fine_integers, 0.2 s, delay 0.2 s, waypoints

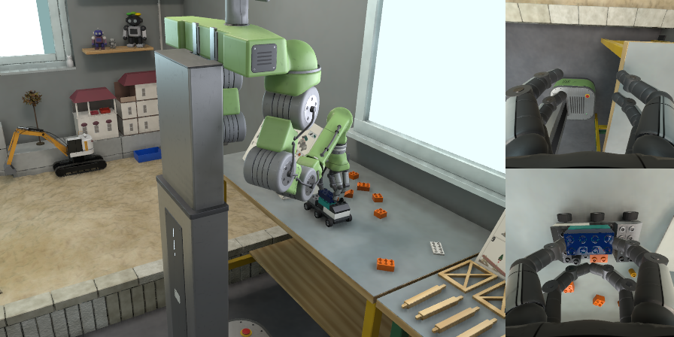R 382 -35 98, 0 0 -100, 3 100 0, 57, tips 19 -37 146, 18 36 146, -18 5 139, -18 -6 140. L 147 593 59, 0 0 -100, 100 1 0, 72, tips 18 44 147, 18 -44 146, -18 -43 147, -18 43 147. Base. Camera -559 -1125 798, 46 79 -40, 87 -49 2
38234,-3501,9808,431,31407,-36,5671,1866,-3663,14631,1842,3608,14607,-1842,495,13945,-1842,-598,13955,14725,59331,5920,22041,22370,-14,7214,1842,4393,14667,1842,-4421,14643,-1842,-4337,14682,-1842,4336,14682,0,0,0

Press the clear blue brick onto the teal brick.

37995,-3590,7959,253,31398,-28,4228,1860,-426,13629,1842,-898,12909,-1842,-724,13299,-1842,632,13330,14702,59326,5943,22137,22285,21,7180,1842,4372,14666,1842,-4400,14640,-1842,-4366,14684,-1842,4365,14683,65,-3,-1
